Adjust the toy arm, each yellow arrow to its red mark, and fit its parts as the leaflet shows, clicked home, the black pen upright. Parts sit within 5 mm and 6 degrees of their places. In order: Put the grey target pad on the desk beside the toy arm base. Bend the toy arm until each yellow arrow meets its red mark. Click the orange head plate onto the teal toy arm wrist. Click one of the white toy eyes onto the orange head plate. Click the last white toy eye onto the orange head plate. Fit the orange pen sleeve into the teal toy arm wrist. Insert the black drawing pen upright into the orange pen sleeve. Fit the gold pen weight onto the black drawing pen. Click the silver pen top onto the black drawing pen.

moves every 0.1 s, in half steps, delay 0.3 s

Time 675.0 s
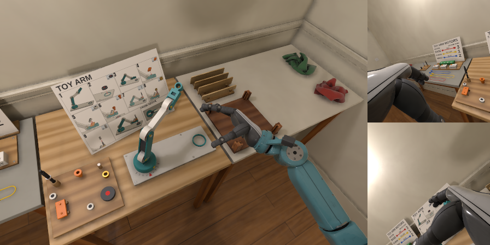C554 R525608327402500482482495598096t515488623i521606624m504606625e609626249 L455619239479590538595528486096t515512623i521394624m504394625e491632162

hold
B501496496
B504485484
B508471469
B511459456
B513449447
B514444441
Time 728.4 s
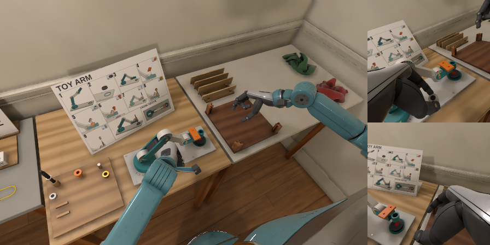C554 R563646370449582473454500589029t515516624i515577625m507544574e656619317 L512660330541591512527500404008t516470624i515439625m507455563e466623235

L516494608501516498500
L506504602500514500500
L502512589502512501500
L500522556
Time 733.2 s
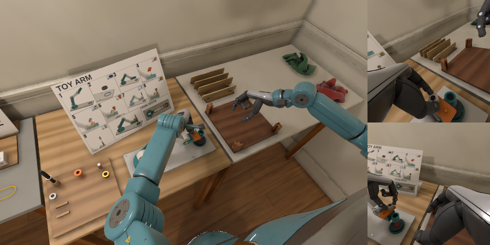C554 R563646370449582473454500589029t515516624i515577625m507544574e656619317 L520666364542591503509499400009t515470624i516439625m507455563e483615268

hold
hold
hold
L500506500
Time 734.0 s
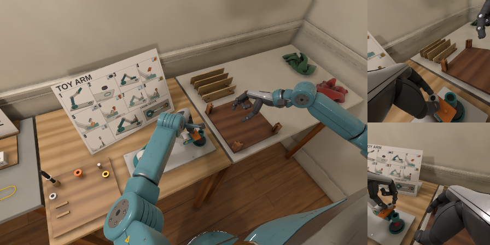C554 R563646370449582473454500589029t515516624i515577625m507544574e656619317 L520666364542591503509499400008t515470624i516439625m507455563e483615268

L498508499
hold
hold
hold
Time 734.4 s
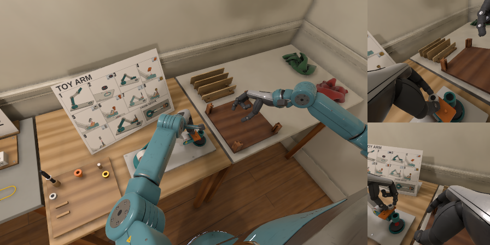C554 R563646370449582473454500589029t515516624i515577625m507544574e656619317 L520667364542591504509500400009t516470624i516439625m507455563e483615268

L498502499
L500500500
L500496500
L498494499
L498496499
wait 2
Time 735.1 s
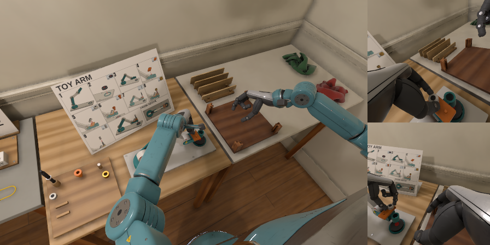C554 R563646370449582473454500589029t515516624i515577625m507544574e656619317 L520666364542591503509499400009t515470624i516439625m507455563e483615268

Lt500494498i501506498
Lt500499500i500501500
Lt500501500i500499500
Lt500502500i500498500
Lt500502500i500498500
Lt500503500i500498500
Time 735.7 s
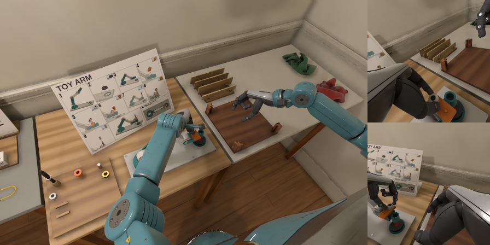C554 R563646370449582473454500589029t515516624i515577625m507544574e656619317 L520666364542591503509499400010t515472624i515438625m507455563e483615268

Lt500505500i500493500m500501504
Lt500504500
Lm500500506
Lm500500506
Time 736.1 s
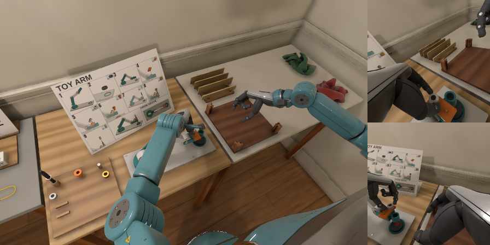C554 R563646370449582473454500589029t515516624i515577625m507544574e656619317 L520666364542591503509499400014t515474624i516435625m507455563e483615268

L496490500i500499500m500500506
L489474499m500500505
L485464482500496500500
L489464450500492500500e451508456
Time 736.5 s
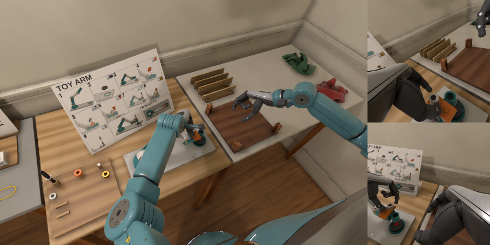C554 R563646370449582473454500589029t515516624i515577625m507544574e656619317 L520665364542591503509499400020t515477624i516429625m507456571e483615268

L496474419500488500500
L505486399500486500500
L504498389498482499500
L496504387498482499500
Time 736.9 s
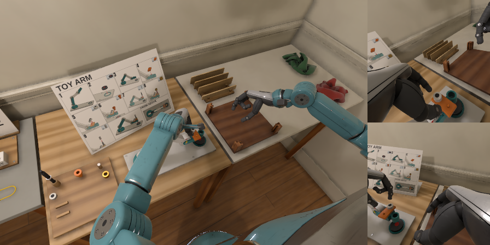C554 R563646370449582473454500589029t515516624i515577625m507544574e656619317 L517658355542591506514500401020t515478624i516429625m507456574e474617260

L475510394498480499500
L452516403498480499500
L432522417498480499500
L417526432500482500500e462478409
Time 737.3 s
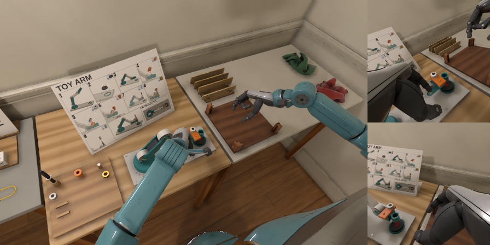C554 R563646370449582473454500589029t515516624i515577625m507544574e656619317 L517658335541591511525500403020t515478624i516429625m507456574e469622245

L407528445500482500500e462470421
L402528451500482500500
L400528457500482500500
L398524460500484500500
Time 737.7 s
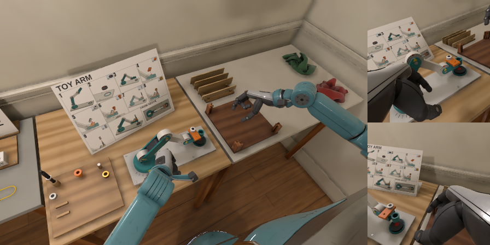C554 R563646370449582473454500589029t515516624i515577625m507544574e656619317 L499663318539591517541500409020t515478624i516429625m507456574e460620220

L397522462500484500500
L395518465500482500500
L392516471500482500500
L392514475499482502500
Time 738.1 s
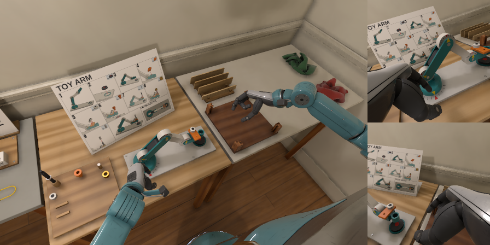C554 R563646370449582473454500589029t515516624i515577625m507544574e656619317 L478668309537590522551500414020t515478624i516429625m507456574e454612208

L391512477499482502500
L391508481500482500500e481466494
L390506483500482500500
L390506483500482500500
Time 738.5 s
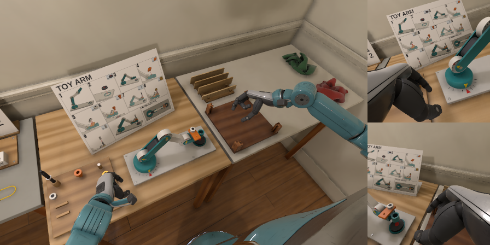C554 R563646370449582473454500589029t515516624i515577625m507544574e656619317 L455671304533591526562500422020t515478624i516429625m507456574e451606202

L390508483500482500500
L390506483500482500500
L389506485500484500500
L389506485499484502500
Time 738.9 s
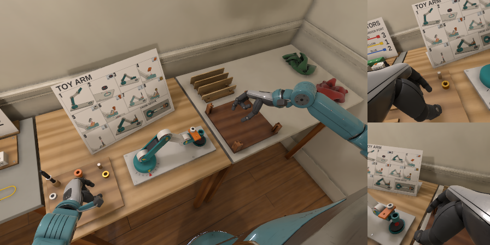C554 R563646370449582473454500589029t515516624i515577625m507544574e656619317 L432673300530590530572499430020t515478624i516429625m507456574e448600203

L393506485499482502500
L402508486500484500500
L417506487502486501500
L439504490501490503500
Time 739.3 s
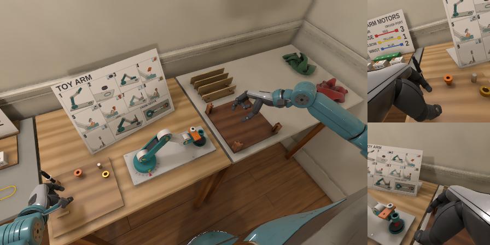C554 R563646370449582473454500589029t515516624i515577625m507544574e656619317 L409674297526590534580499439020t515478624i516429625m507456574e446599208

L462502494499494502500
hold
hold
L500500500
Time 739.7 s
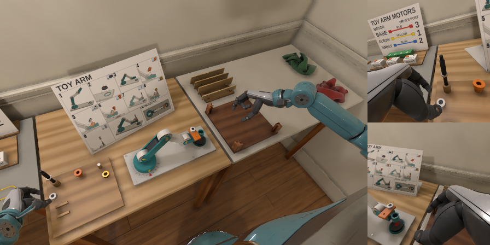C554 R563646370449582473454500589029t515516624i515577625m507544574e656619317 L396675295524590536584500445020t515478624i516429625m507456574e447601213

hold
L500502500
L502512504
L506526510
L509538517
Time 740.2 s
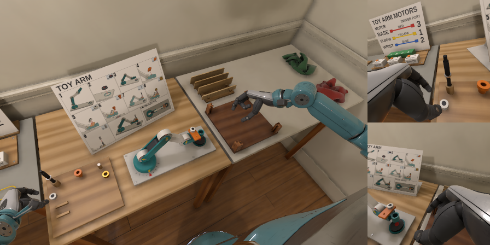C554 R563646370449582473454500589029t515516624i515577625m507544574e656619317 L395675295523590536584500446020t515478624i516429625m507456574e447602214

L511540518
L510536515
L506528510
L501516505
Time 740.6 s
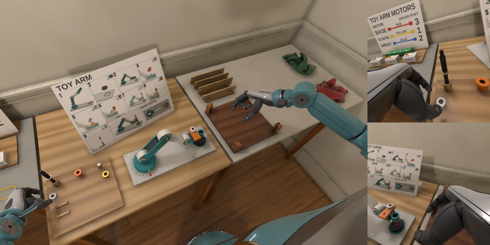C554 R563646370449582473454500589029t515516624i515577625m507544574e656619317 L396679297524590536584500446020t515478624i516429625m507456574e448605218

L501506503
hold
hold
Lt500495500i500504500
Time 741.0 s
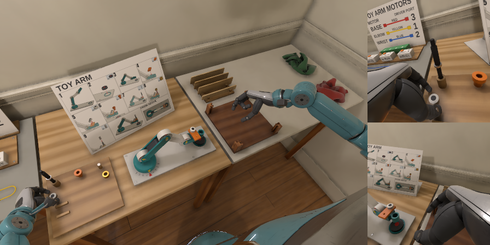C554 R563646370449582473454500589029t515516624i515577625m507544574e656619317 L398685299524590536584500446020t515478624i516429625m507456574e451609223

hold
Li500504500
Lt500496500i500504500
Lt500496500i500504500
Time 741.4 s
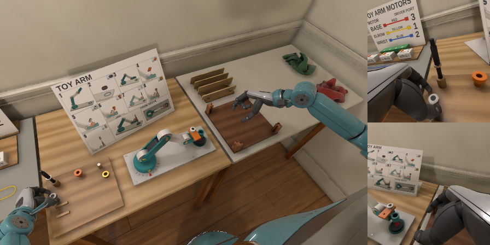C554 R563646370449582473454500589029t515516624i515577625m507544574e656619317 L398685299523590536584500446017t515475624i516431625m507456574e451609223

Li500504500
Lt500496500i500504500
Lt500499500i500501500
Lt500494498i501506498m500500498
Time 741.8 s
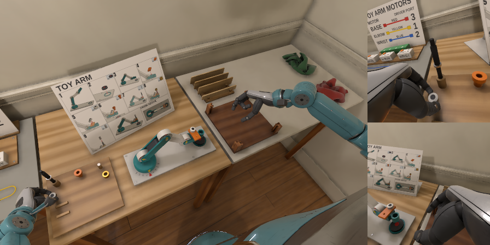C554 R563646370449582473454500589029t515516624i515577625m507544574e656619317 L398685299523590536584500446010t516471624i516436625m507456574e451609223

Lt500490497i501510497m500500497
Lt500488496i501512496m500500497
Lt501488496m500500497
Lt501488497m500500497
Lm500500497
L500494500i502512497m500500497
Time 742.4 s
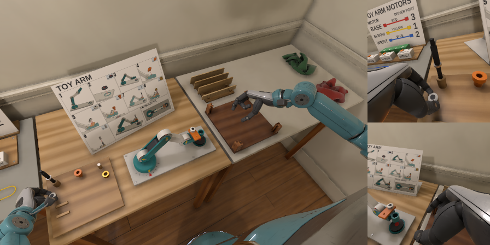C554 R563646370449582473454500589029t515516624i515577625m507544574e656619317 L398685299523590536584500446008t515469624i515437625m507456572e451609223

L500482500
L498474499m500500497
L500470500
L500478500i502512496m500500497
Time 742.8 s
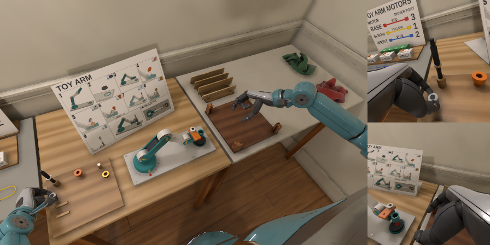C554 R563646370449582473454500589029t515516624i515577625m507544574e656619317 L398685299523590536584500446007t515469624i515437625m507456568e450608222

hold
L501498498
Lm500499498
hold
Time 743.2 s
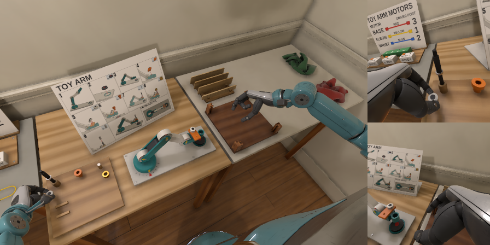C554 R563646370449582473454500589029t515516624i515577625m507544574e656619317 L398680299523590536584500446007t515469624i516438625m507456564e449605219

L502498501
L508486502500502500500e492484491
L521474503500506500500
L550478505500514500500
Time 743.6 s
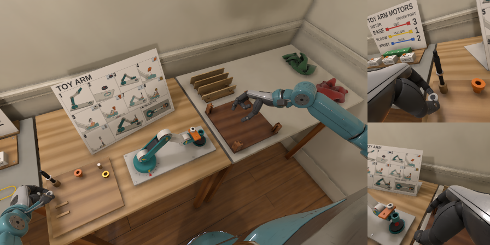C554 R563646370449582473454500589029t515516624i515577625m507544574e656619317 L398679299523590536584500446008t515469624i516438625m507455563e449605219

L582490510500522500500
L603498513501528498500
L609500514501530498500
L612500513500530500500
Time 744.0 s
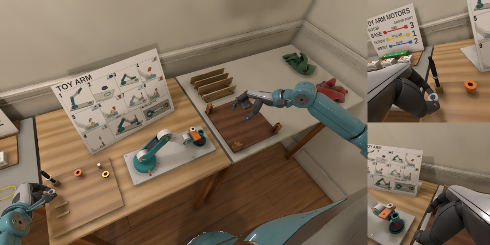C554 R563646370449582473454500589029t515516624i515577625m507544574e656619317 L405676300525591534580500440008t515469624i516438625m507455562e446601213

L614500514500530500500
L614500514501530498500
L614500514501530498500
L611498515500530500500
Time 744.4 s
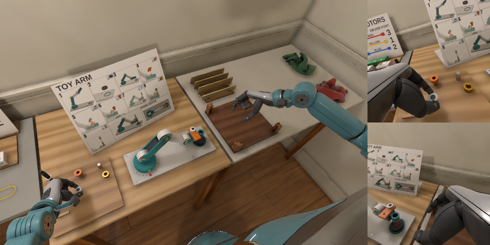C554 R563646370449582473454500589029t515516624i515577625m507544574e656619317 L428676303532591528566500425008t515469624i516438625m507455562e447601208

L612498518500530500500e503510511
L613494521499530497500
L611490524499532497500
L609484528500532500500
